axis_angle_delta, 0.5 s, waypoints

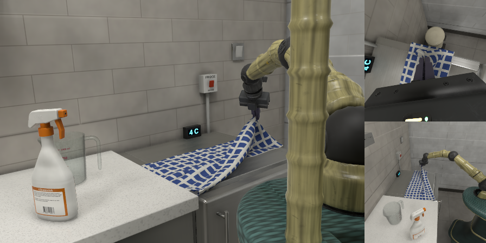R 834 -105 131, 50 -27 -82, -55 -83 -7, 2. Camera -432 353 401, 97 -11 -21, -13 -99 -5

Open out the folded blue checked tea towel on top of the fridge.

position: -6.8 -6.4 4.3; rotation: 0.87 0.19 -0.46 13.2; gripper: 0.2
